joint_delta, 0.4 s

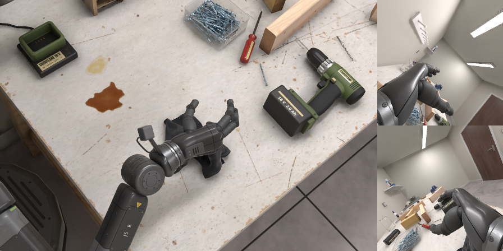R joints 3 69 29 120 36 -38 108, 542 -438 178, 84 50 -22, 54 -80 27, 64, tips 15 7 124, 24 86 126, 6 86 125, -10 40 66, -21 39 60. L joints 87 11 -49 115 -2 -70 131, 533 -75 356, 51 -85 11, -79 -52 -34, 96, tips 15 12 123, 21 -106 124, 4 -106 125, -13 -107 122, -28 -104 102. Torso joints 179. Camera 59 -741 1156, 37 27 -89, 72 -69 9

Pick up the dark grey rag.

R274511681432865536133501t500500500i500500500m500500500l500500500 L499500500499500501500500
